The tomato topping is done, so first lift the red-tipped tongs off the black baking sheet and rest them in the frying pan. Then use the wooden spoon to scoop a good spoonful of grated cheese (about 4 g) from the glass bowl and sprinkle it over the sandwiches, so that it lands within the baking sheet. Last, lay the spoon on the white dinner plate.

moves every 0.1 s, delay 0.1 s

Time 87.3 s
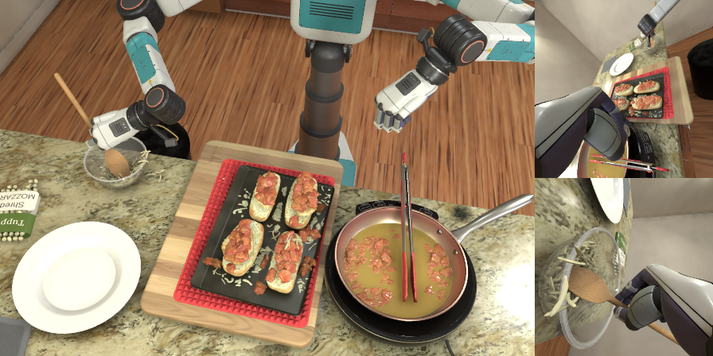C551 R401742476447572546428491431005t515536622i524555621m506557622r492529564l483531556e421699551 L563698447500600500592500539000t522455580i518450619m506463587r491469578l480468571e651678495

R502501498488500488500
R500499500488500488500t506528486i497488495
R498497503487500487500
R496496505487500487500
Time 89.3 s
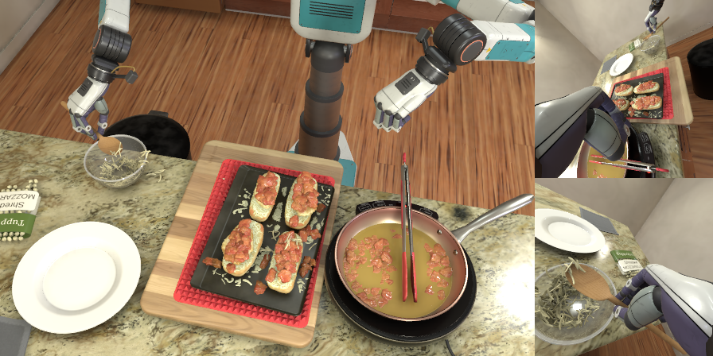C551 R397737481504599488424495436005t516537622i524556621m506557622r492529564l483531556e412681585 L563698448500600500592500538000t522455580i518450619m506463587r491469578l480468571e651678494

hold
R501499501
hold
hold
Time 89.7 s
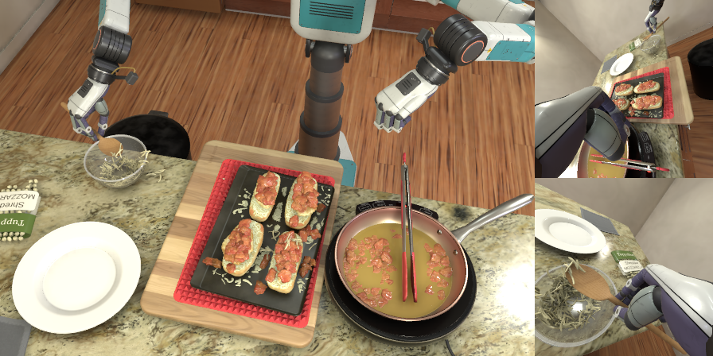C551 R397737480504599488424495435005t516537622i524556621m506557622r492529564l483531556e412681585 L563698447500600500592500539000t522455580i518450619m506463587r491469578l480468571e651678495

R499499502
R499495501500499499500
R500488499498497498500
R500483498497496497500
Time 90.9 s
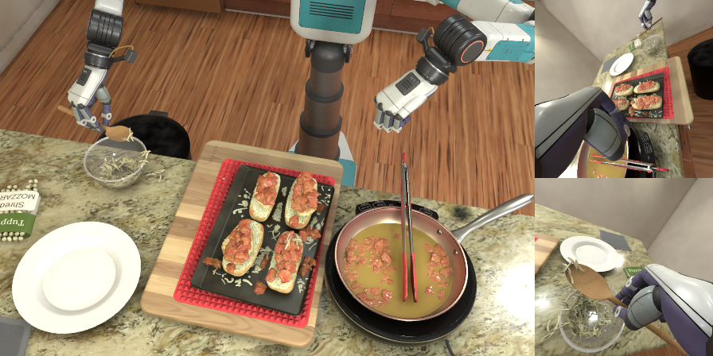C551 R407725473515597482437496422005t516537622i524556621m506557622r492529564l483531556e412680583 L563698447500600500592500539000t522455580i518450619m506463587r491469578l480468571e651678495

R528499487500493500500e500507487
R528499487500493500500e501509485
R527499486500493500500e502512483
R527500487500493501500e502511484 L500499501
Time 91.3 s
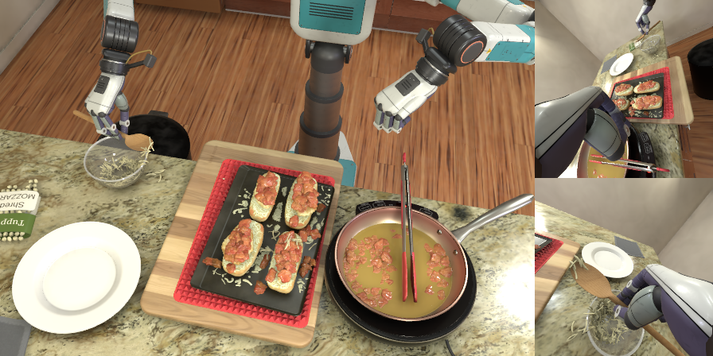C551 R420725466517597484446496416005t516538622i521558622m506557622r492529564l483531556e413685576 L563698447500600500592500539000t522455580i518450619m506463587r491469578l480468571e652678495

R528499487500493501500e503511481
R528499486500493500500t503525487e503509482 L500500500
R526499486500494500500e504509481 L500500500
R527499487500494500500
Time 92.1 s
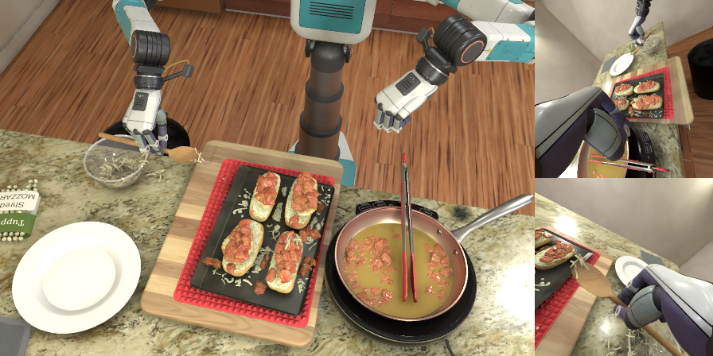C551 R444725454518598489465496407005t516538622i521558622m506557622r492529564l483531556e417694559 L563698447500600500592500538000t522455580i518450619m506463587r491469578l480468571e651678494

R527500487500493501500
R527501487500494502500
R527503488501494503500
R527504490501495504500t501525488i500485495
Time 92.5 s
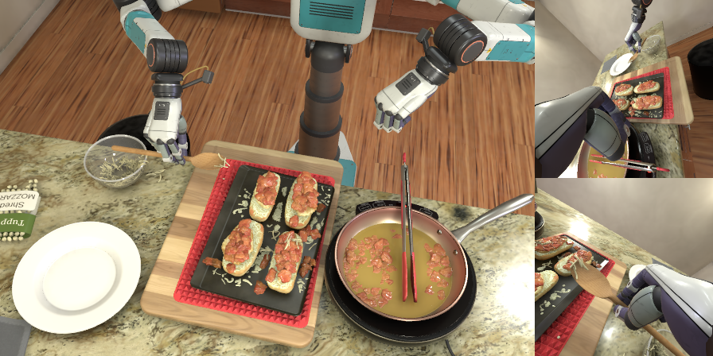C551 R456725448517598491475496403005t516538622i521558622m506557622r492529564l483531556e421698549 L563698447500600500592500539000t522455580i518450619m506463587r491469578l480468571e651678494

R526506491501496506500
R525507492500496507500
R524508492500496507500
R525508492501497508500e513503479
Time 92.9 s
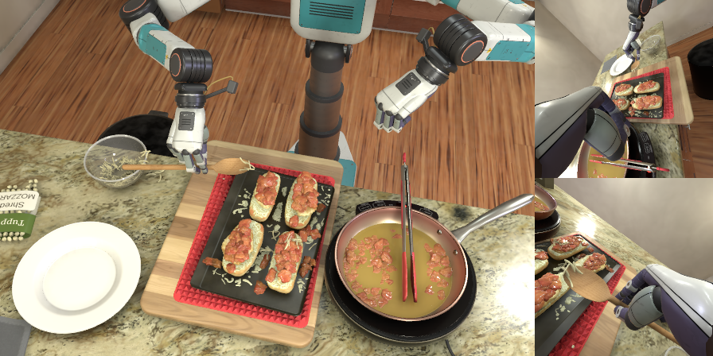C551 R468728444508599493482495402005t514537622i524556622m507558623r492529564l483531556e427701540 L563698447500600500592500539000t522455580i518450619m506463587r491469578l480468571e651678495

R525507492501497508500e514502478
R524504492500497509500e514502479
R524501494499497511500t504526487i497488496m499488494
R524496495497497512500
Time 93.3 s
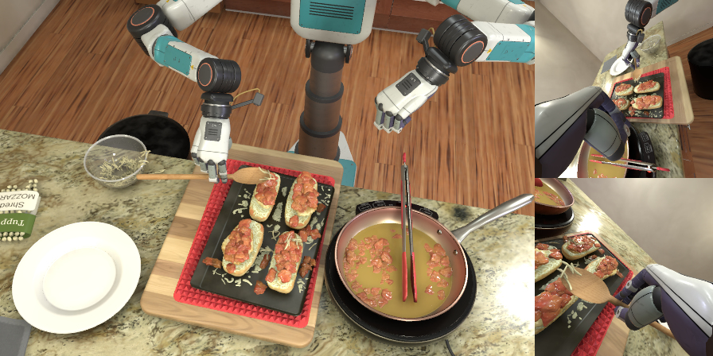C551 R478731440495600494487493401005t514537622i524556621m507558623r492529564l483531556e433702531 L563698447500600500592500538000t522455580i518450619m506463587r491469578l480468571e651678494

R523492496496497513500
R521491495497498513500
R521492495497498513500
R520491497496498514500
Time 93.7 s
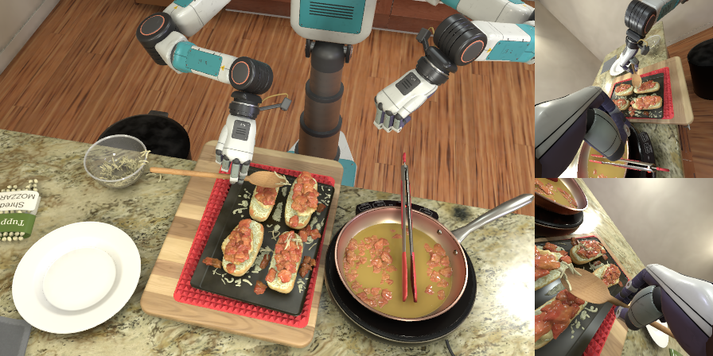C551 R487728438475596489493487401005t514537622i524556621m507558623r492529564l483531556e441701522 L563698447500600500592500539000t522455580i518450619m506463587r491469578l480468571e651678494

R518491498496498514500
R513492499495497513500
R506493501495496512500t505526487
R499492504494496511500
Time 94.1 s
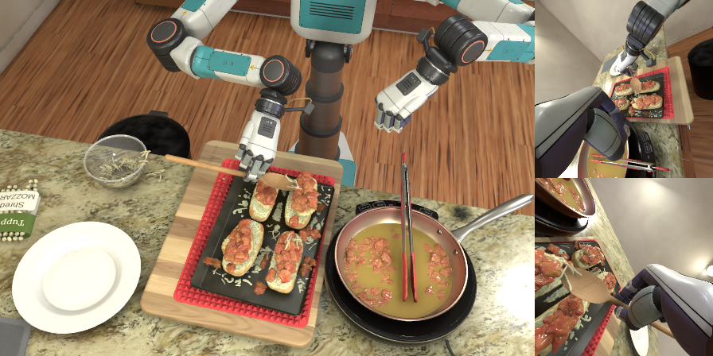C551 R493725437457588481501479402005t514537622i524556621m507558623r492529564l483531556e445699516 L563698447500600500592500539000t522455580i518450619m506463587r491469578l480468571e651678494

R495493506493495511500
R493494507493495511500
R491493507493495510500e489494508
R490493507493495510500e487494510
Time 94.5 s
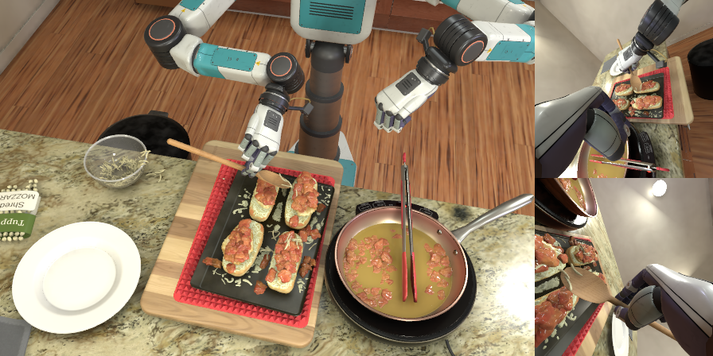C551 R490721439444577468512470406005t515537622i524556621m507558623r492529564l483531556e441698519 L563698447500600500592500539000t522455580i518450619m506463587r491469578l480468571e651678494

R491493507493495510500e488496510
R492494506493494510500e489497510
R494494504493494511500e490497509
R498495503493493510500e493497507
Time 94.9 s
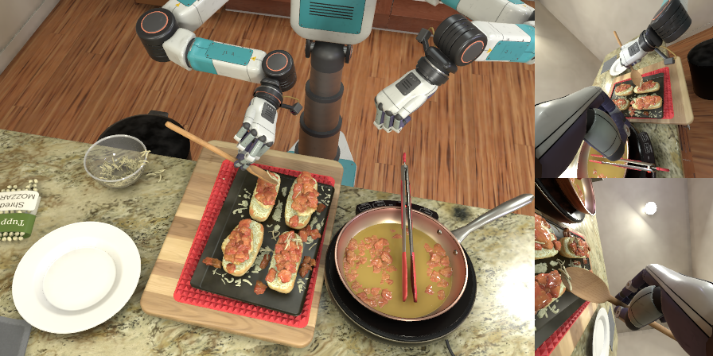C551 R486718441437563455526462411005t515537622i524556621m507558623r492529564l483531556e436696523 L563698447500600500592500539000t522455580i518450619m506463587r491469578l480468571e651678494

R502495501494493510500t506526487
R504495500494492510500
R504495500494492510500
R504495501494492510500 L500499502
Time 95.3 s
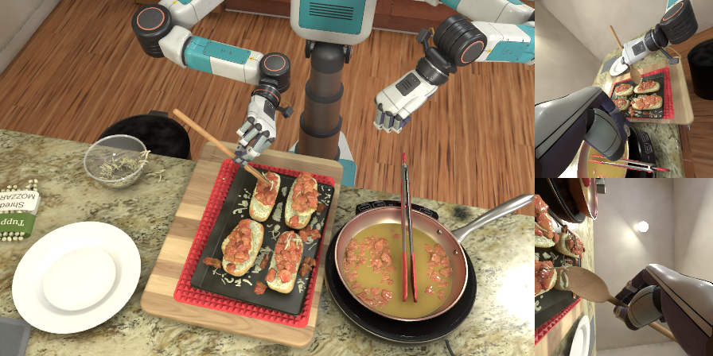C551 R487715440434548442542459419005t515537622i524556621m507558622r492529564l483531556e434695526 L563698447500600500592500539000t522455580i518450619m506463587r491469578l480468571e651678495

R504495500494492509500
R503496499495492509500
R502496500496493508500
R502497501497495505500
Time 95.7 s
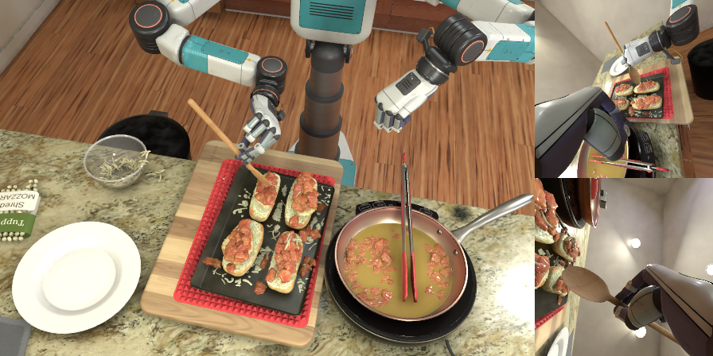C551 R489713440436533431557460428005t516537622i524556621m507558622r492529564l483531556e432694528 L563698447500600500592500539000t522455580i518450619m506463587r491469578l480468571e651678494

R501499501498498502500
R500500500
hold
hold
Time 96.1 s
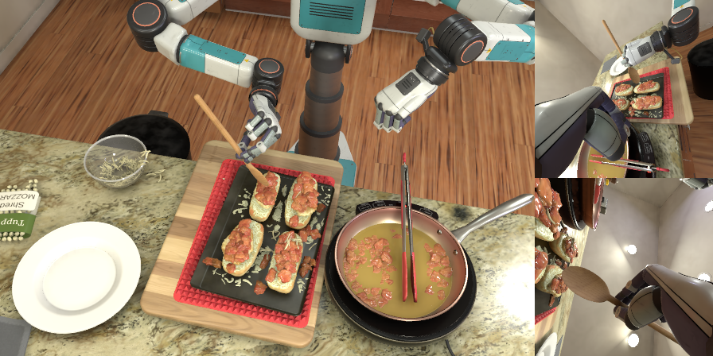C551 R489712440437529428560460431005t516537622i524556621m507558622r492529564l483531556e431694529 L563698447500600500592500538000t522455580i518450619m506463587r491469578l480468571e651678494

hold
hold
R500499501
hold
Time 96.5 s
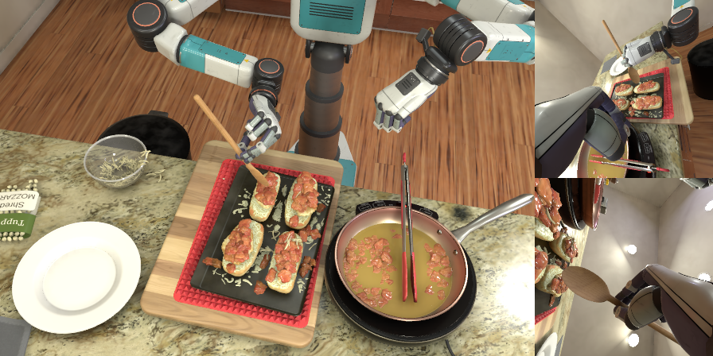C551 R489712440437529428560460431005t516537622i524556621m507558622r492529564l483531556e431694529 L563698447500600500592500538000t522455580i518450619m506463587r491469578l480468571e651678494

hold
hold
hold
hold
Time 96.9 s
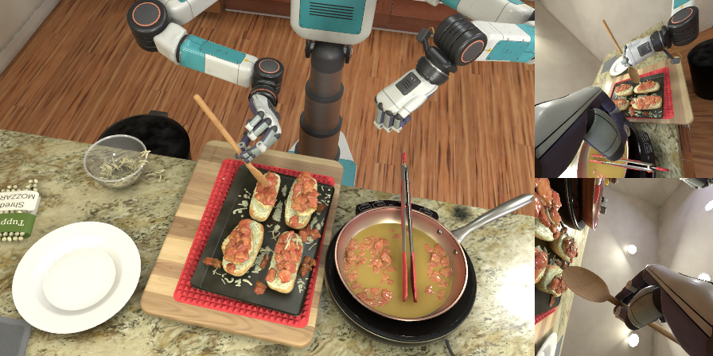C551 R489712440437529428560460431005t516537622i524556621m507558622r492529564l483531556e431694529 L563698447500600500592500539000t522455580i518450619m506463587r491469578l480468571e651678494

hold
hold
hold
hold
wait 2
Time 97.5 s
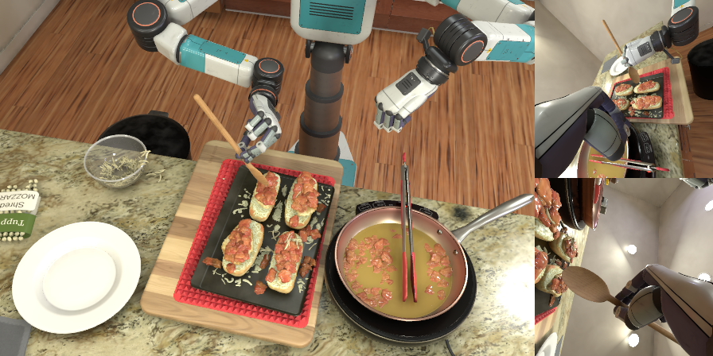C551 R489712440437529428560460431005t516537622i524556621m507558622r492529564l483531556e431694529 L563698447500600500592500539000t522455580i518450619m506463587r491469578l480468571e651678495

hold
hold
hold
hold
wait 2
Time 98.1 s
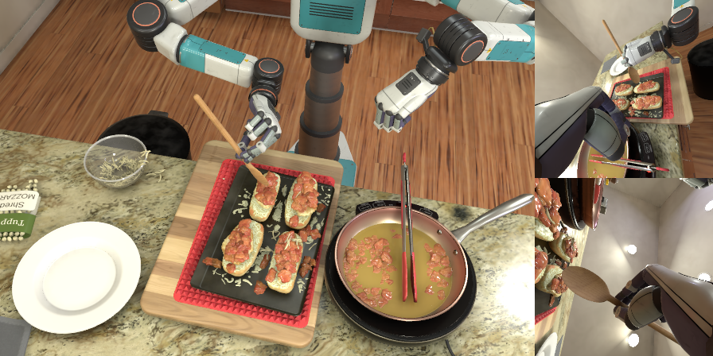C551 R489712440437529428560460431005t516537622i524556621m507558622r492529564l483531556e431694529 L563698447500600500592500539000t522455580i518450619m506463587r491469578l480468571e651678494

hold
hold
hold
L500499501
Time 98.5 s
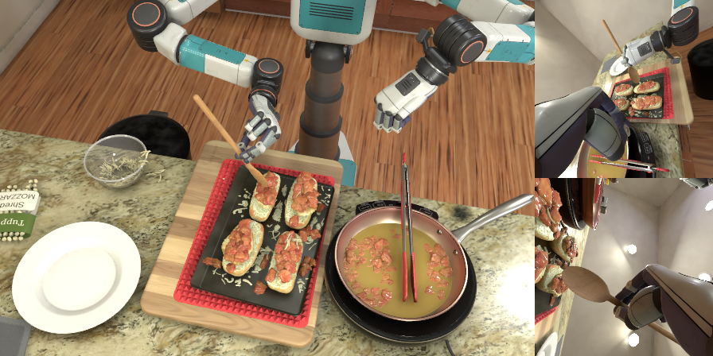C551 R489712440437529428560460431005t516537622i524556621m507558622r492529564l483531556e431694529 L563698448500600500592500538000t522455580i518450619m506463587r491469578l480468571e651678494

R500500500t506527487m498488494
R500500499
hold
R501499501 L501499501
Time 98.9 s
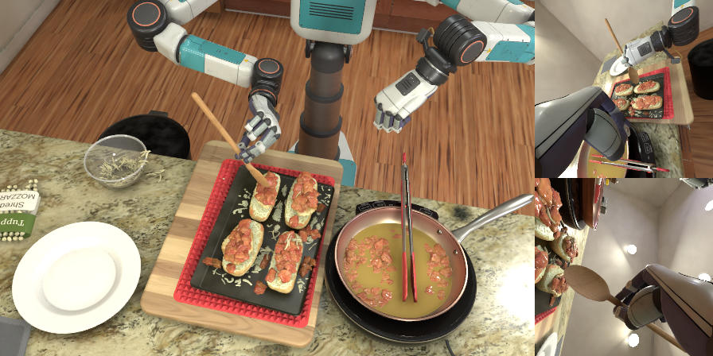C551 R489712440437529428560460431005t516536622i524556621m505557622r492529564l483531556e431694529 L563698447500600500592500539000t522455580i518450619m506463587r491469578l480468571e651678494

hold
hold
R499499501 L499500501
hold
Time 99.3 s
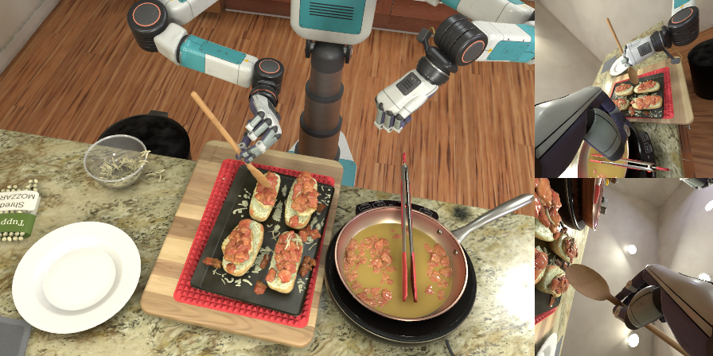C551 R489712440437529428560460431005t517536622i524556621m505557622r492529564l483531556e431694529 L563698447500600500592500539000t522455580i518450619m506463587r491469578l480468571e651678494

hold
hold
hold
Rt504527486
hold
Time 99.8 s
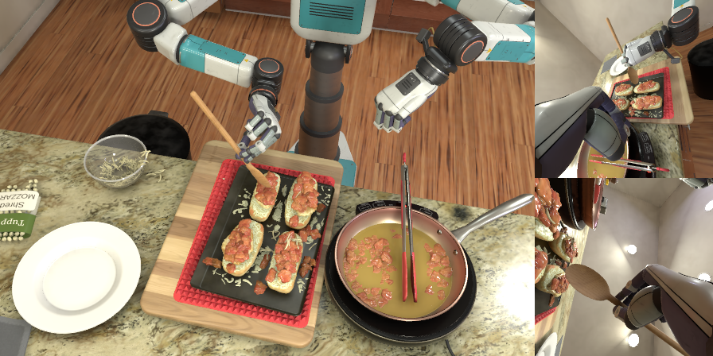C551 R489712440437529428560460431005t517536622i524556621m505557622r492529564l483531556e431694529 L563698447500600500592500539000t522455580i518450619m506463587r491469578l480468571e651678494

hold
hold
hold
hold
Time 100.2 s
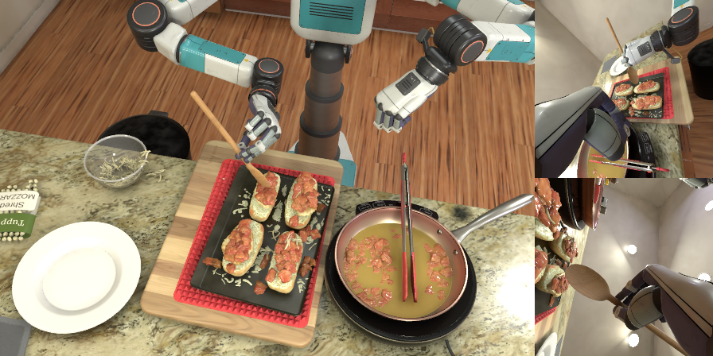C551 R489712440437529428560460431005t516536622i524556621m505557622r492529564l483531556e431694529 L563698447500600500592500539000t522455580i518450619m506463587r491469578l480468571e651678494

hold
hold
hold
R499500500t503527486m500490495 L499500499
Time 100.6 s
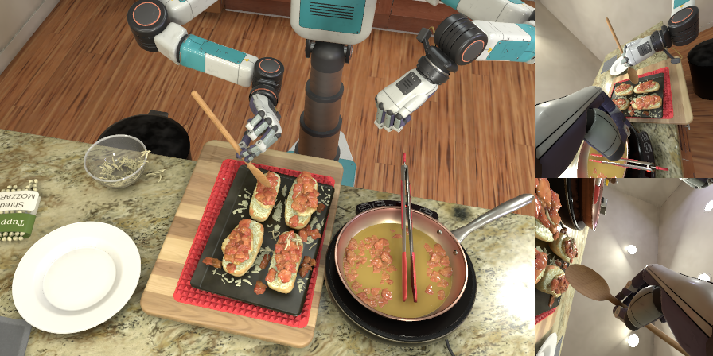C551 R489712440437529428561460431005t516536622i524556621m505557622r492529564l483531556e431694529 L563698448500600500592500539000t522455580i518450619m506463587r491469578l480468571e651678495

hold
hold
hold
hold
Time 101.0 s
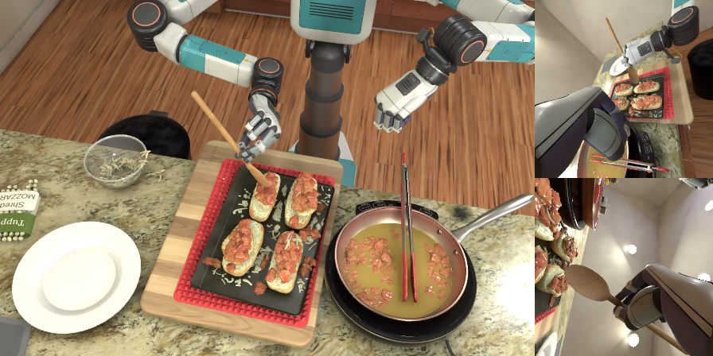C551 R489712440437529428560460431005t516536622i524556621m505557622r492529564l483531556e431694529 L563698447500600500592500538000t522455580i518450619m506463587r491469578l480468571e651678494

hold
hold
hold
hold
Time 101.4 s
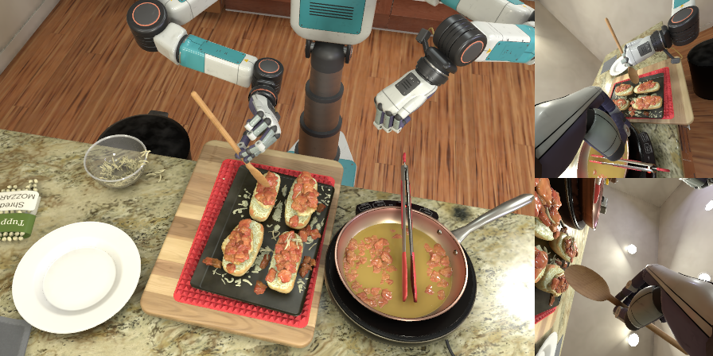C551 R489712440437529428560460431005t516536622i524556621m505557622r492529564l483531556e431694529 L563698447500600500592500538000t522455580i518450619m506463587r491469578l480468571e651678494

hold
hold
hold
hold
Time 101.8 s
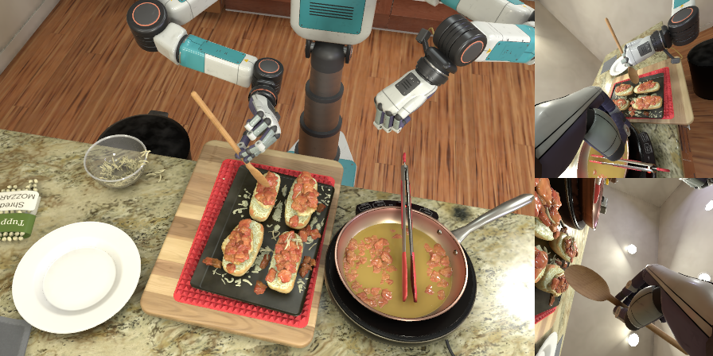C551 R489712440437529428560460431005t516536622i524556621m505557622r492529564l483531556e431694529 L563698447500600500592500538000t522455580i518450619m506463587r491469578l480468571e651678494

hold
hold
Rt502527486
hold
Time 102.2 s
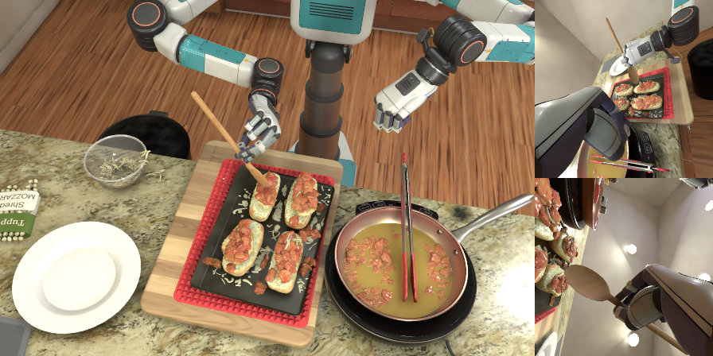C551 R489712440437529428560460431005t516536622i524556621m505557622r492529564l483531556e431694529 L563698447500600500592500538000t522455580i518450619m506463587r491469578l480468571e651678494

hold
hold
R501499501
L501499502
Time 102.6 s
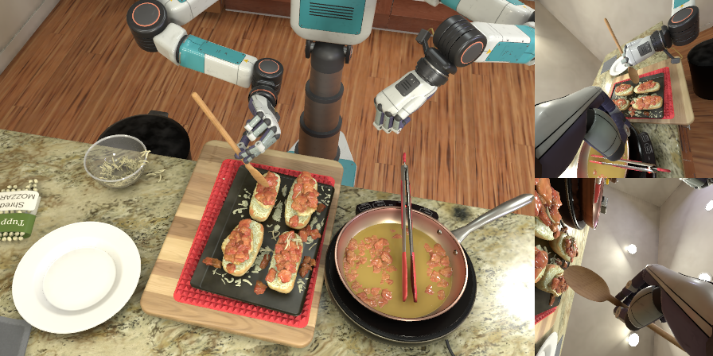C551 R489712440437529428560460431005t515536622i524556621m505557622r492529564l483531556e431694529 L563698447500600500592500538000t522455580i518450619m506463587r491469578l480468571e651678494

R500500500
R500500500
hold
hold
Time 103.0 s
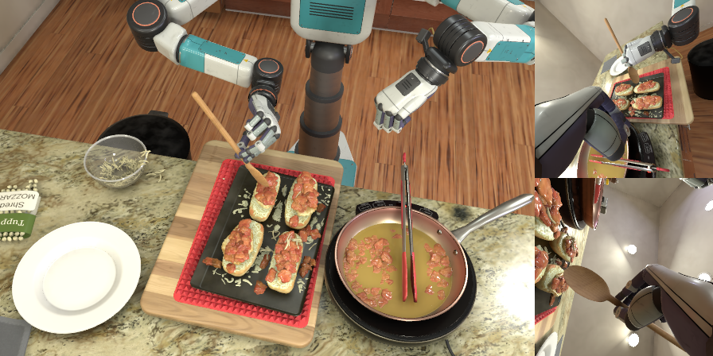C551 R489712440437529428560460431005t515536622i524556621m505557622r492529564l483531556e431695529 L563698447500600500592500539000t522455580i518450619m506463587r491469578l480468571e651678494

hold
R500500500
R499500501
R499499501i497487495
